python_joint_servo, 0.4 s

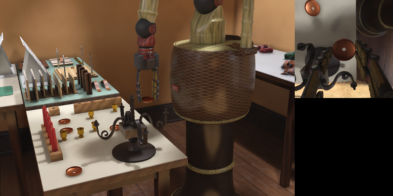R joints -13 6 49 113 -4 11 -69, 382 78 934, 0 -1 -100, -100 9 0, 54. Torso joints 365. Base. Camera 958 1289 1378, -41 -86 -32, -90 44 -3
arm.servo_j([-0.225, 0.111, 0.863, 1.967, -0.066, 0.197, -1.196])
arm.gripper.move(0.054)
torso.move(0.365)
base.move(0.000, 0.000, 0.000)

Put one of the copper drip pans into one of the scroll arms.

arm.servo_j([-0.478, 0.089, 0.795, 1.950, 0.004, 0.307, -1.013])
arm.gripper.move(0.045)
